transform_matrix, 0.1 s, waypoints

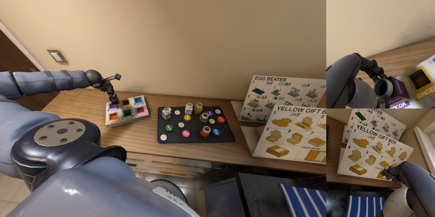R 378 -380 370, 0 0 -100, 100 0 0, 96, tips 15 -12 123, 21 106 124, 4 106 125, -13 107 122, -28 104 102. L 360 600 155, 0 0 -100, -61 -79 0, 31, tips 15 -23 124, 24 -68 125, 6 -69 125, -10 -42 56, -22 -42 50. Base. Head 34 50. Camera 114 42 634, 53 35 -77, 55 -83 0
right matrix: 0.000 1.000 0.000 0.378 1.000 0.000 0.000 -0.380 0.000 0.000 -1.000 0.370; gripper: 0.096; thumb: 0.015 -0.012 0.123; index: 0.021 0.106 0.124; middle: 0.004 0.106 0.125; ring: -0.013 0.107 0.122; little: -0.028 0.104 0.102
left matrix: 0.791 -0.611 0.000 0.360 -0.611 -0.791 0.003 0.600 -0.002 -0.003 -1.000 0.155; gripper: 0.031; thumb: 0.015 -0.023 0.124; index: 0.024 -0.068 0.125; middle: 0.006 -0.069 0.125; ring: -0.010 -0.042 0.056; little: -0.022 -0.042 0.050
base: 0.000 0.000 0.000
head: 0.585 0.879

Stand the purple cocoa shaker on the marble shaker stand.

right matrix: 0.000 1.000 0.001 0.378 1.000 0.000 0.000 -0.381 0.000 0.001 -1.000 0.370
left matrix: 0.828 -0.561 -0.002 0.347 -0.561 -0.828 -0.001 0.637 -0.001 0.002 -1.000 0.125; gripper: 0.016; thumb: 0.015 -0.040 0.120; index: 0.023 -0.060 0.123; middle: 0.006 -0.062 0.123; ring: -0.011 -0.042 0.056; little: -0.021 -0.041 0.052
head: 0.571 0.879
